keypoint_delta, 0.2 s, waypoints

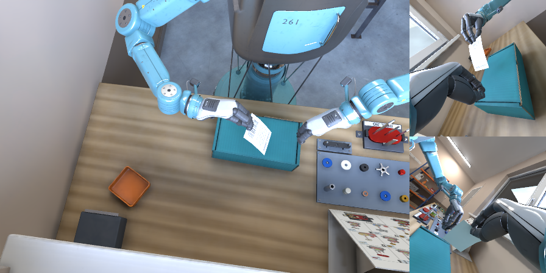R 115 757 304, 75 60 -28, 57 -80 -19, 0, tips 16 40 123, 21 51 125, 4 51 124. L 287 837 295, -24 97 -11, 88 26 40, 0, tips 15 -41 124, 21 -51 125, 4 -49 124. Base. Camera 969, 0 94 33, 100 0 0

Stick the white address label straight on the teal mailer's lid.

R532509497506503526507503529t503511495i499491496m500495498 L500501500500499501500499501t501497499i500503499m500501500 B500500500
